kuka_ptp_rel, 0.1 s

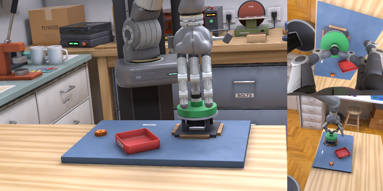R joints -31 28 -29 94 -6 73 -12, 615 94 130, 0 0 -100, 98 -17 0, 18, tips 0 -23 158, 30 95 176, 0 18 160, -30 95 176. Torso joints 697. Camera 1838 -117 445, -97 6 -25, 8 99 -8

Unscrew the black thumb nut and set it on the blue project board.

PTP_REL {A1 2.17, A2 -0.26, A3 2.80, A4 -0.23, A5 -1.36, A6 0.04, A7 -10.51}
GRIP(3.0)
